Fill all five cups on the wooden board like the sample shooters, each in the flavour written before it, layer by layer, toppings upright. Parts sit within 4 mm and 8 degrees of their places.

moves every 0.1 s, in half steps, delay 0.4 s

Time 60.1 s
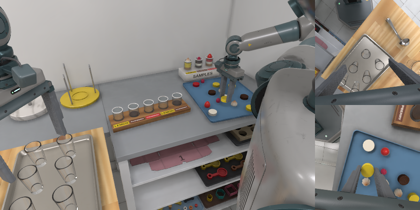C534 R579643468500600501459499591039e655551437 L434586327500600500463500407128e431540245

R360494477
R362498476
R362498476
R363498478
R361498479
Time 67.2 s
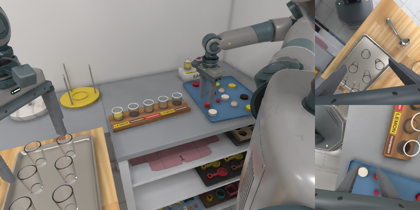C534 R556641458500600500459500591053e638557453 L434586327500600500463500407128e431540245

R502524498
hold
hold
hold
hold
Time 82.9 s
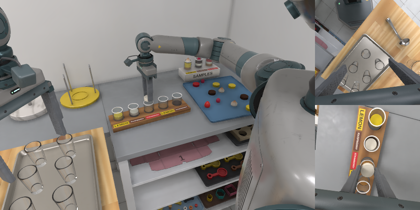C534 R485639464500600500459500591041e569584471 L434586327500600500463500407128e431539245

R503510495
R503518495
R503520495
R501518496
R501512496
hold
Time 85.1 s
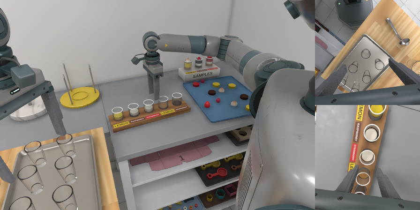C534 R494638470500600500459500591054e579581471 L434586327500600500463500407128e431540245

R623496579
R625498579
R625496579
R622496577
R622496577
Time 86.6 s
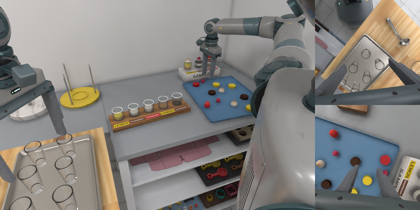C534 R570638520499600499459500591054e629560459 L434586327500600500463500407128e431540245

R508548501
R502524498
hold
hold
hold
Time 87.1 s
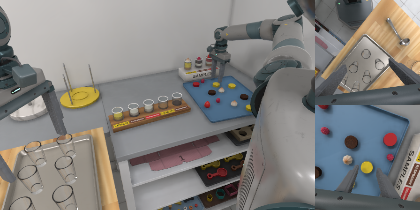C534 R584652530500600499459500591054e627562460 L434586327500600500463500407128e431540244

R501506496
R501512496
R501516496
R501514496
hold
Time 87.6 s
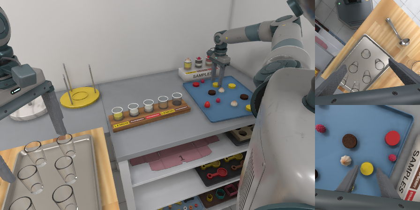C534 R585656530500600500459500591054e627562460 L434586327500600500463500407128e431540244

hold
R502498498
R502498498500500500485
hold
hold
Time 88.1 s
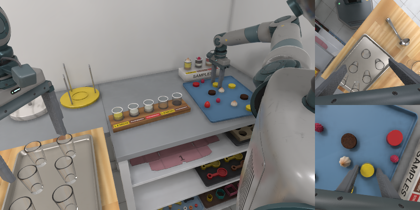C534 R585659530500600500459500591054e626563460 L434586327500600500463500407128e431540244

hold
hold
hold
hold
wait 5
R502482498
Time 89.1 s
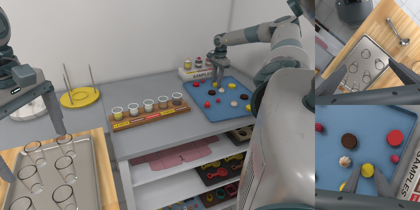C534 R585659530500600500459500591039e626563460 L434586327500600500463500407128e431540245

R500464498
R497428494
R490402489
R469390473
R444398455
R416424437
R400452425
R389476419
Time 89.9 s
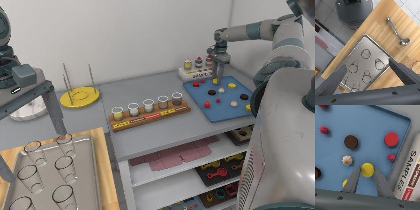C534 R584650529500600500459500591039e628561459 L434586327500600500463500407128e431540244

R387488418
R385494416
R385496416
R384498414
R384498414
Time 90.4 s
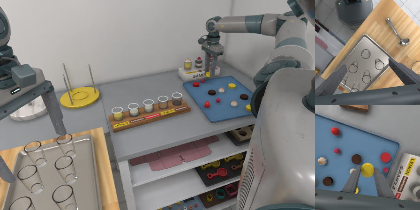C534 R568636517500600500459500591039e629558458 L434586327500600500463500407128e431540245

R386498414
R387498416
R387496416
R385498416
R385498416e401548527
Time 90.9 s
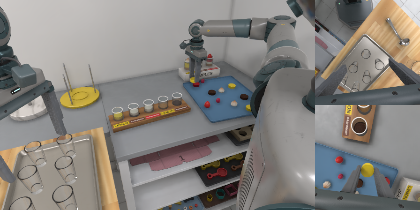C534 R544635500500600500459500591039e620563463 L434586327500600500463500407128e431540245

R389498417
R400502425
R418508437
R444516457
R469518475
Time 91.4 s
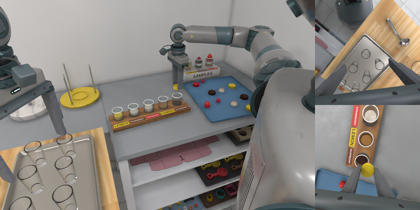C534 R520636483500600500459500591039e603574469 L434586327500600500463500407128e431539245

R488514488
hold
hold
hold
R502502498
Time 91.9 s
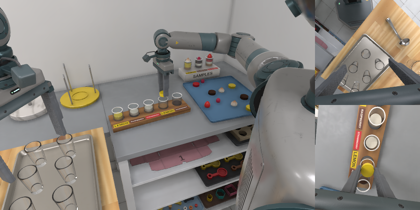C534 R504638471500600500459500591039e588580471 L434586327500600500463500407128e431539245

R502510498
R502518498
R502520498
R502518498
R502512498
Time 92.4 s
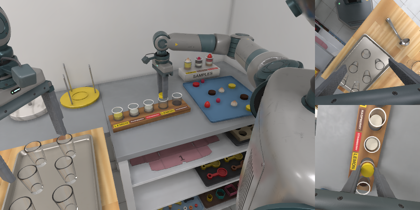C534 R503639471500600500459500591039e588580471 L434586327500600500463500407128e431539245

hold
R501500496502500502515
hold
hold
R500498498500500500500
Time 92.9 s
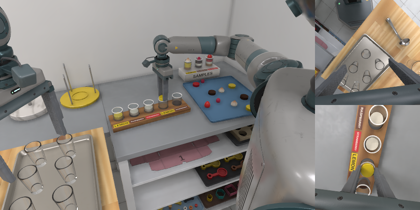C534 R503643471500600500459500591039e588581471 L434586327500600500463500407128e431539245

hold
hold
hold
hold
hold
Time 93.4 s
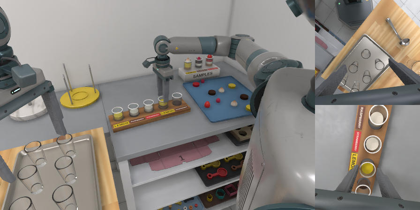C534 R503644471500600501459499591054e589581471 L434586327500600500463500407128e431539245

R504482497
R512470498
R544462499
R581466501
R614474503
R633484504
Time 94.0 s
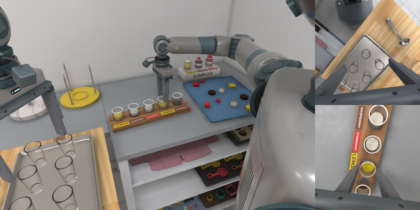C534 R503643471500600500459500591054e588581471 L434586327500600500463500407128e431539245

R638492503
R640496503
R638496503e621428447
R640496503
R638496503
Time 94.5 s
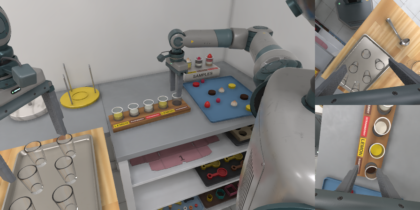C534 R522637472499600501459499591054e605573468 L434586327500600500463500407128e431539245

R640496503
R640496503
R640498503e588448420
R640498503
R640498503
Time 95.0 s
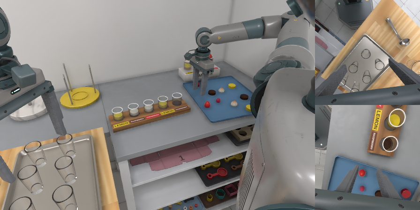C534 R551637473499600501459499591054e631557457 L434586327500600500463500407128e431540245

R640496503
R641496505500500498500e565472416
R639496505e559480419
R640498503e556488420
R641504505e552494422
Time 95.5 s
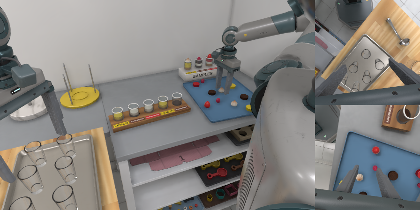C534 R580637475499600500459499591054e651545439 L434586327500600500463500407128e431540245

R636514504
R626536503
R610558502
R575576502
R544580499
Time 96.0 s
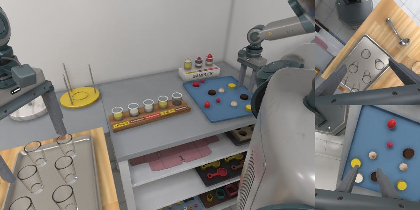C534 R609638476500600500458500591054e664540421 L434586327500600500463500407128e431540245

R518566499e500530514
R506544497
R502522498
hold
hold
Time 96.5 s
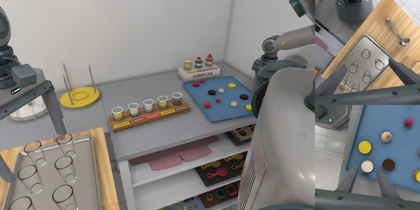C534 R626651477500600500458500591054e670544414 L434586327500600500463500407128e431540245

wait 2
R498506498
R498514498
R498518498
R500516498
R500510498
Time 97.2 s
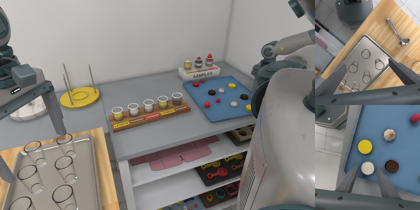C534 R627656477500600500459500591054e670547416 L434586327500600500463500407128e431540245

hold
hold
R502498498500500500485
hold
hold
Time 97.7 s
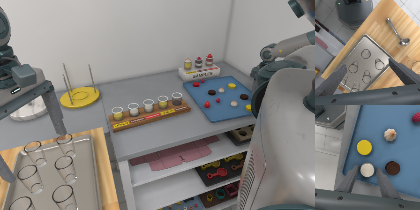C534 R626659477500600500459500591054e669548417 L434586327500600500463500407128e431540245

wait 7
R502482498
R502462498
R495426497e507476479
R485400496
R455390497
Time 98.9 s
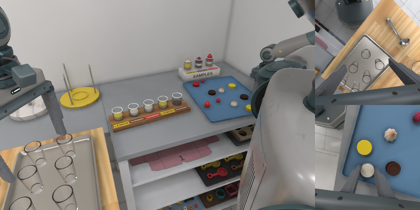C534 R626659477500600500459500591041e669548418 L434586327500600500463500407128e431540245

R423400499
R389428500
R368456500e455490568
R358480499e447506582
R356492500e442518589
